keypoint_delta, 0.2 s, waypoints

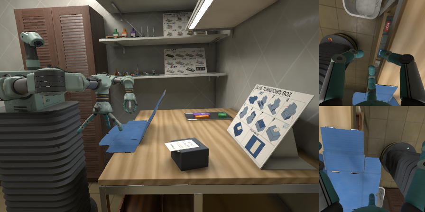R -287 297 874, 0 98 -21, -89 10 45, 142, tips 0 -109 127, 96 55 129, -95 55 129. L -244 329 1463, -1 100 0, 80 0 60, 46, tips 0 31 147, 26 -15 147, -26 -15 146. Base. Camera 1218, -1 20 98, 100 4 0

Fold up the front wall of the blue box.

R494497501501498500501500500t500500501i500500500m500501500 L494497501504500503497500498i500500500m500500500 B500500500
